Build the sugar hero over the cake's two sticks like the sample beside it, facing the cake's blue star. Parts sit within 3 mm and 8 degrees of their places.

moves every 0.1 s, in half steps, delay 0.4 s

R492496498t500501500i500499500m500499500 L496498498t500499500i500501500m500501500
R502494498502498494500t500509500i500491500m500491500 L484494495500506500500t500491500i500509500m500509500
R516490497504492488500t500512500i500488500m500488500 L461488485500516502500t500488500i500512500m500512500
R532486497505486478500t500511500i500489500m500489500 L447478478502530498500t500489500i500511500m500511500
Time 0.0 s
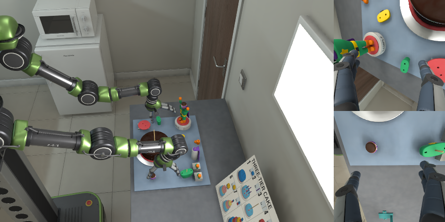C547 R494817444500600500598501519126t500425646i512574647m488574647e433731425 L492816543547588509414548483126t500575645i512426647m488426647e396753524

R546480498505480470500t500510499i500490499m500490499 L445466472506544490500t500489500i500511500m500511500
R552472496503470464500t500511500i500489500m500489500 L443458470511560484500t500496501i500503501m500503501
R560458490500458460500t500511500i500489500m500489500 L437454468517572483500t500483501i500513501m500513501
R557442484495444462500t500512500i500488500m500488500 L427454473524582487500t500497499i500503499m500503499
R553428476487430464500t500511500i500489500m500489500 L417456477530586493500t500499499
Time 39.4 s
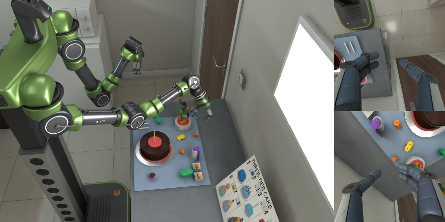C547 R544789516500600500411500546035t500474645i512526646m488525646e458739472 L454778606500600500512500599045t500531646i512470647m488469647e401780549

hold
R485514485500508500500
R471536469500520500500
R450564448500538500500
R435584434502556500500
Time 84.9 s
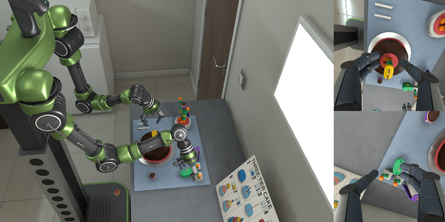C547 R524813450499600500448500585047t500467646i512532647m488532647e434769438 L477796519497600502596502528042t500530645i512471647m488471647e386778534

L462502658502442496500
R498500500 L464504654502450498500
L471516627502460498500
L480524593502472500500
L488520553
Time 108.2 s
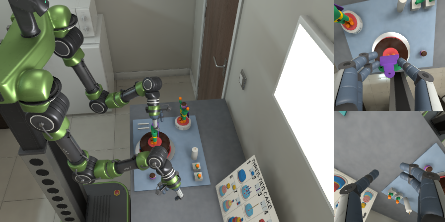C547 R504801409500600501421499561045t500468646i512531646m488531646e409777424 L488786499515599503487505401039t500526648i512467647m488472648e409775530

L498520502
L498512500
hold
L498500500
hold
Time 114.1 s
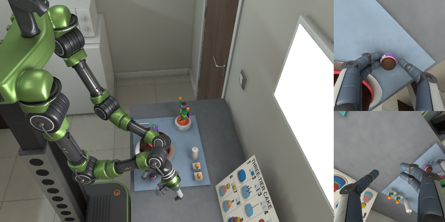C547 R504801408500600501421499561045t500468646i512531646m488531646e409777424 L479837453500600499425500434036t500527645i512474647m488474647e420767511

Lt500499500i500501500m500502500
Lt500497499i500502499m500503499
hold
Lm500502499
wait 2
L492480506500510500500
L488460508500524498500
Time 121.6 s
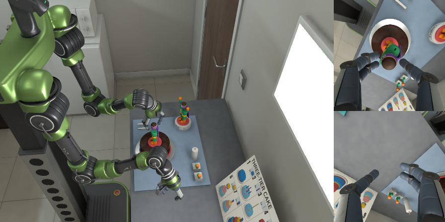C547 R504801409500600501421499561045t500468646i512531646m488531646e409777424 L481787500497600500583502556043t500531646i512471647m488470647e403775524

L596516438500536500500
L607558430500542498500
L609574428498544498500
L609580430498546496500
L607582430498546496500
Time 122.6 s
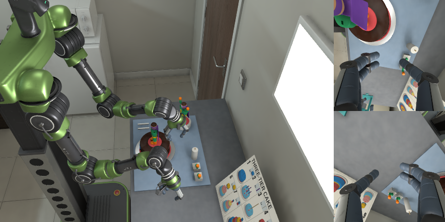C547 R504801409500600501421499561045t500468646i512531646m488531646e409777424 L514792479498600501599502514043t500531646i512471647m488470647e427764512

L564554459498520496500
L547556470498516498500
L527558483498510498500
L512544494498506498500
hold
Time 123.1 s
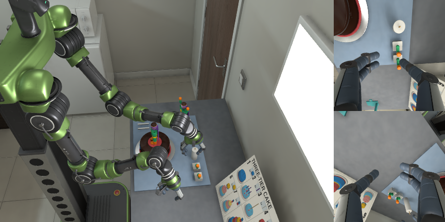C547 R504801408500600501421499561045t500468646i512531646m488531646e409777424 L534806466499600501600501490043t500531646i512471647m488470647e441753506

hold
hold
hold
L500522502500498500500t500496500i500504500m500505500
L502546502t500495500i500505500
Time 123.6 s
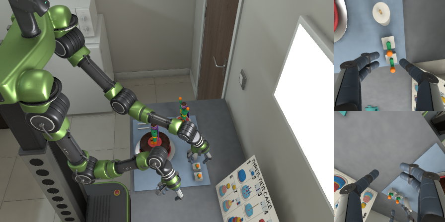C547 R504801408500600501421499561045t500468646i512531646m488531646e409777424 L539815463499600500599501484043t500531646i512470647m488470647e445749504

L502556502500498498500t500495500i500505500m500505500
L500550504t500495500i500505500m500505500
L498532502t500497499i500503499m500503499
L496514502t500498500i500502500m500502500
L496502502500500500500t500497499i500502499m500503499
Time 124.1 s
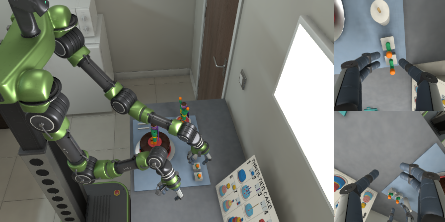C547 R504801408500600501421499561045t500468646i512531646m488531646e409777424 L540820463499600500599501485036t500527646i512474647m488474647e447747503

Lt500501500i500499500m500499500
Lt500498500i500502500m500502500
Lt500500501i500500501m500499501
hold
hold
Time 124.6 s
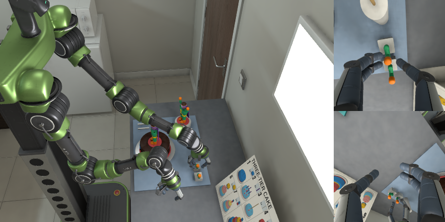C547 R504801408500600501421499561045t500468646i512531646m488531646e409777424 L540826463500600500599500485027t500523645i512478646m488478646e448745503

hold
L496498504
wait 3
L498496502t500495500i500505500m500505500
Lt500494500i500506500m500506500
Lt500494500i500506500m500506500
Lt500494500i500506500m500506500
L496498502t500494500i500506500m500506500
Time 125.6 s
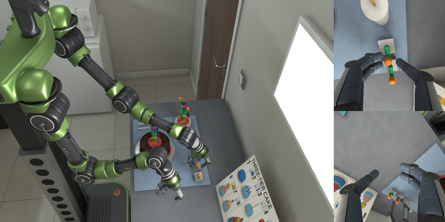C547 R504801408500600501421499561045t500468646i512531646m488531646e409777424 L540826463500600500599500485026t500522646i512479647m488478647e448745503

Lt500494500i500506500m500506500
Lt500494500i500506500m500506500
Lt500497499i500502499m500503499
Lt500496498i500503498m500504498
hold
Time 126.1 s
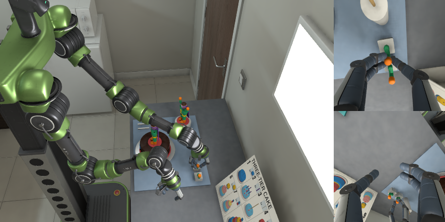C547 R504801408500600501421499561045t500468646i512531646m488531646e409777424 L540826463500600500599500485009t500513646i512487647m488487647e448745503

Lm500503498
hold
hold
L496488502
L496478502
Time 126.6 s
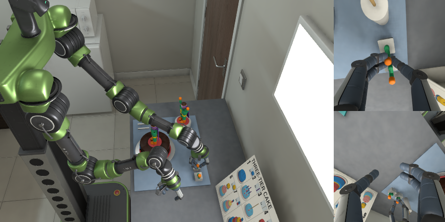C547 R504801408500600501421499561045t500468646i512531646m488531646e409777424 L540826463500600500599500485006t500512646i512488647m488488647e448745503

L496466502
L496456502
L492446504
L482442507
L466442513
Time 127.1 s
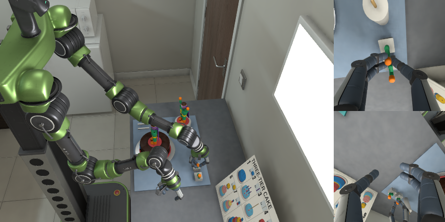C547 R504801408500600501421499561045t500468646i512531646m488531646e409777424 L540823463500600500599500485006t500512646i512488647m488488646e447747503

L451444518
L437444522498500500500
L427442527
L419436529498502500500
L413430531498502500500
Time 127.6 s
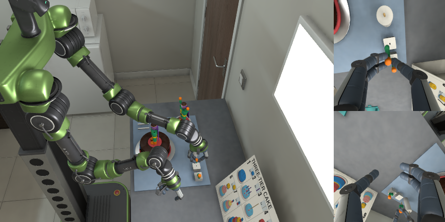C547 R504801408500600501421499561045t500468646i512531646m488531646e409777424 L535812465500600500599500485006t500512646i512488647m488488646e440754506

L407424534
L399420536498502500500
L393414538498502500500
L387410538498502500500
L385408540
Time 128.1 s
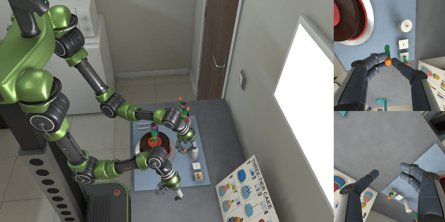C547 R504801408500600501421499561045t500468646i512531646m488531646e409777424 L518798471501600498599498484006t500512646i512488647m488488646e426765513

L387412538498502500500
L407440534
L431474525
L460496514
hold
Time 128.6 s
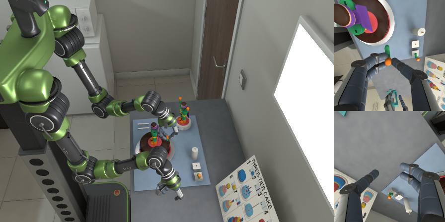C547 R504801408500600501421499561045t500468646i512531646m488531646e409777424 L495779479503600496598497483006t500512646i512488647m488489646e414772518

hold
Li500503499m500501500
hold
hold
hold
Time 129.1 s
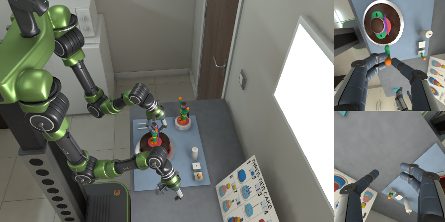C547 R504801409500600501421499561045t500468646i512531646m488531646e410777424 L486776481502600496598497482006t500512646i512488647m488489646e409774521

L489500516500496502500
L481502531500494504500
L477508539498494504500
L479510535498494502500
L485508525
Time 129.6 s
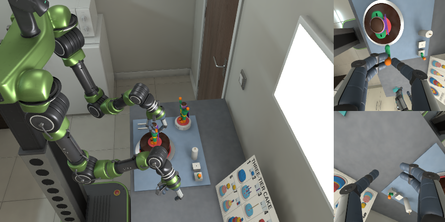C547 R504801408500600501421499561045t500468646i512531646m488531646e409777424 L486776482502600496599498483006t500511646i512488647m488488647e409774521

L492504512
hold
hold
hold
hold
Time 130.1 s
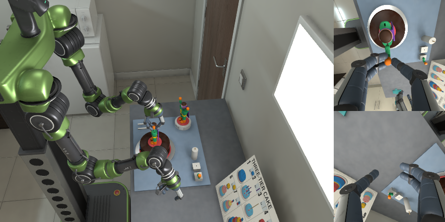C547 R504801409500600501421499561045t500468646i512531646m488531646e409777424 L483777488500600495599499487006t500511646i512488647m488488647e405775524

hold
L496500500502500502500
L496502500502498502500
L498506500
L498512500
L498516500
L496520502
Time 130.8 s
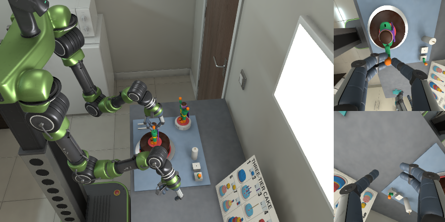C547 R504801409500600501421499561045t500468646i512531646m488531646e409777424 L483777488500600496599500487006t500511646i512488647m488488647e405775524

L496522502
L498520502
L500514502
hold
hold
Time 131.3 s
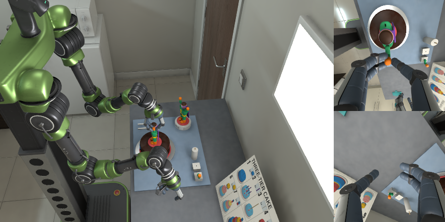C547 R504801409500600501421499561045t500468646i512531646m488531646e409777424 L482781488499600496599500488006t500511646i512488647m488488647e403776525

hold
hold
Lt500498499i500502499
Lt500501500i500501500m500501500
Lt500502500i500498500m500498500
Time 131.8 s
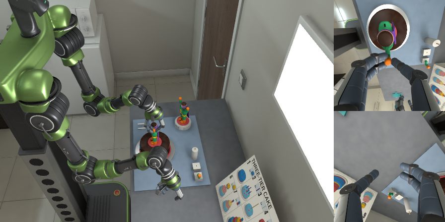C547 R504801409500600501421499561045t500468646i512531646m488531646e409777424 L483783488499600496599500488006t500511646i512488647m488488647e402776525

Lt500503500i500497500m500497500
Lt500504500i500495500m500495500
Lt500508500i500492500m500492500
hold
Lt500505500
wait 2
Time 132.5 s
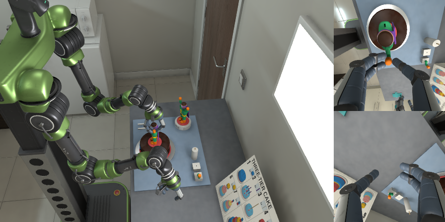C547 R504801409500600501421499561045t500468646i512531646m488531646e409777424 L483783488499600496599500488016t500517646i512483647m488483647e402776525

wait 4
L496500500
hold
hold
L498500500
hold
hold
hold
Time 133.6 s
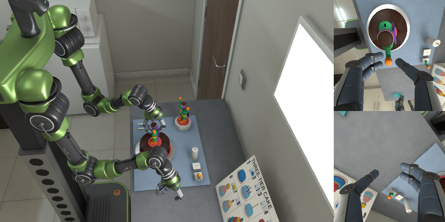C547 R504801409500600501421499561045t500468646i512531646m488531646e409777424 L483783488499600496599500488026t500522646i512479647m488479647e402776525

R517502521500508500500t500505500i500495500m500495500 L498476502
R540508545500520500500 L498454510500496500500
R569516575498536500500t500505500i500495500m500495500 L494440542500486498500
R588522595498552500500t500505500i500495500m500495500 L489442582500474498500
R596524604498564500500t500502500i500499500m500499500 L484446617498462496500
R594522604500568500500t500505499i500497500m500497500 L481450637498454496500
R588518599500566498500t500501500i500499500m500499500 L478452645500446494500
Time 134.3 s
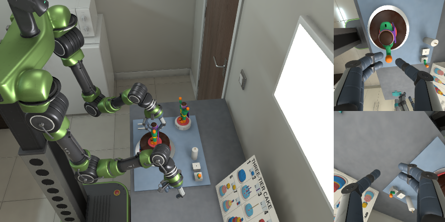C547 R509802414500600501428499569036t500473646i512526646m488526646e416776425 L482778490500600496600500490026t500522646i512479647m488479647e405775524

R579516589500560498500t500504499i500497499m500497499 L478454645502442496500
R573516579500552498500t500501500i500499500m500499500 L478454645502440496500
R567518571500542500500t500504499i500497499m500497499 L477454643502440496500
R550530554500532500500t500499501i500500501m500500501 L479456643504444496500
R533542537500522500500 L479460637504450496500
